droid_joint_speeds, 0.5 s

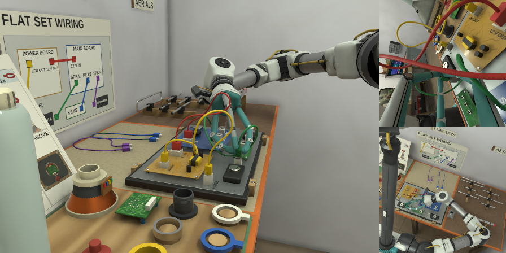R joints 97 55 -93 117 -40 51 -67, 428 54 810, -36 82 -45, -1 -48 -88, 7, tips 0 -8 200, 4 6 200, -16 2 206. Torso joints 117. Base. Camera 315 671 1042, 32 -90 -29, -94 -34 1

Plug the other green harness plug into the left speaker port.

[0.07, 0.03, -0.02, 0.06, -0.07, -0.07, 0.17, 1.00, 0.000, 0.000, 0.000, 0.000, 0.000, 0.000, 0.000, 0.000, 0.000, 0.000, 0.000, 0.000, 0.000]
